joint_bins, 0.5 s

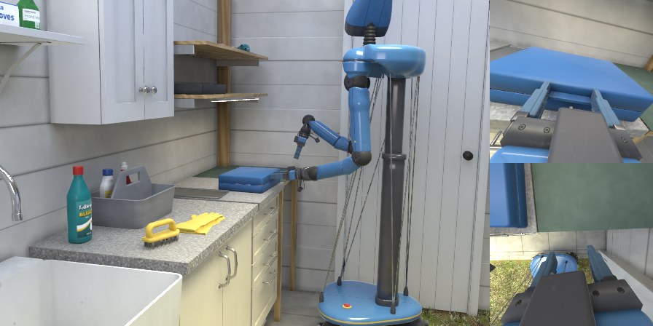R joints 11 -4 127 6 -106 -17, 440 -266 141, 29 4 -95, 13 -99 0, 60. L joints -33 -14 88 -106 -31 112, 504 67 72, 99 -7 -10, -7 -100 0, 80. Torso joints 785. Base. Camera -73 2887 538, 25 -96 -14, -97 -26 1

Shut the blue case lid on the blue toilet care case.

128 129 127 128 128 128 163 129 129 124 120 129 137 208 128 128 128 128
